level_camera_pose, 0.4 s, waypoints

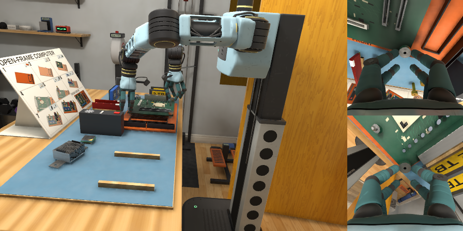R 28 336 1186, 6 100 7, -77 1 64, 23, tips 19 -19 131, 19 20 131, -19 20 131, -19 -19 131. L -184 336 977, -8 100 -2, 27 0 -96, 22, tips 18 19 131, 19 -20 131, -19 -20 131, -19 19 131. Base. Camera 396, 2 35 94, 100 -6 0
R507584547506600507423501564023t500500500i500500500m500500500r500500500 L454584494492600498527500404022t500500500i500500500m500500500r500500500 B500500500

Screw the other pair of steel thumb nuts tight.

R508585546507600505438500579006t500505498i500494498m500494498r500507498 L454585495491600499510500401007t500495498i500506498m500505499r500494498
